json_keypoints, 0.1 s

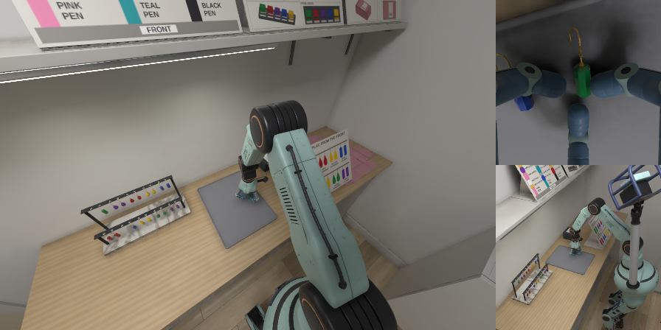R 473 -104 9, 0 0 -100, -70 72 0, 22, tips 0 -19 132, 16 9 133, -16 9 132. Base. Camera 42 167 739, 61 -38 -70, -53 -85 0
{"arm": {"points": [473.1, -104.4, 129.0, 487.2, -119.3, 9.0, 458.0, -89.3, 9.1], "thumb": [0.0, -19.3, 132.4], "index": [16.3, 9.3, 132.8], "middle": [-16.2, 9.3, 132.3]}, "base": [0.0, 0.0, 0.000]}

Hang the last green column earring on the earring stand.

{"arm": {"points": [469.7, -102.3, 126.0, 480.8, -114.1, 6.0, 457.6, -90.3, 6.1], "thumb": [0.0, -15.1, 132.4], "index": [12.0, 6.7, 131.9], "middle": [-12.6, 7.5, 132.2]}, "base": [0.1, 0.0, 0.000]}
